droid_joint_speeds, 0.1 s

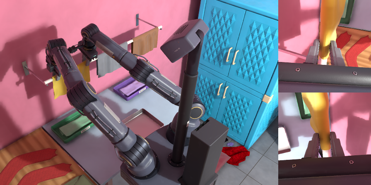R joints -51 66 -79 30 -137 -91 101, 618 49 491, 34 0 -94, 94 3 34, 21. L joints 4 31 26 57 -37 80 -74, 613 235 490, 35 0 -94, -94 -3 -34, 21. Torso joints 591. Base. Camera -489 720 1351, 55 -53 -65, -69 -73 2

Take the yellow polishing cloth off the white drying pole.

[0.00, 0.00, 0.00, 0.00, 0.00, 0.00, 0.00, 0.82, 0.00, 0.00, 0.00, 0.00, 0.00, 0.00, 0.00, 0.83, 0.000, 0.000, 0.000, 0.00]
